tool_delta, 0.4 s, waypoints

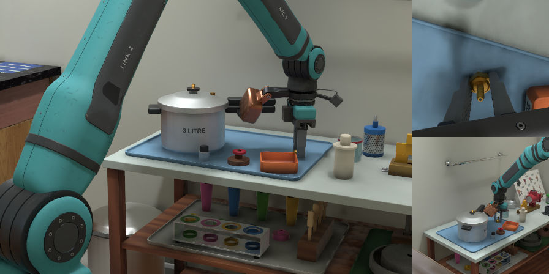R 238 471 1579, 0 100 0, 8 0 -100, 25. Camera 488, 0 27 96, 100 -1 0

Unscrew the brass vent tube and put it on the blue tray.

R500500501500500500514
